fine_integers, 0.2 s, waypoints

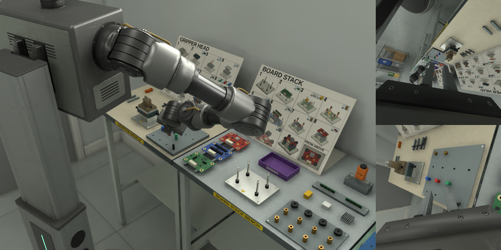R 394 -115 949, 49 47 -73, 24 -88 -40, 28. L 399 304 1106, 6 -71 -70, 100 8 0, 21. Base. Camera -597 -877 1774, 69 47 -54, 56 -83 -1
39375,-11507,94897,-25508,-1599,-7650,2833,39913,30413,110632,16750,18183,-6995,2056,0,0,0

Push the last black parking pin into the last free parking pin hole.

37688,-13499,95072,-25876,-5901,-9634,2435,39936,30459,110610,16749,18185,-6993,2056,0,0,2
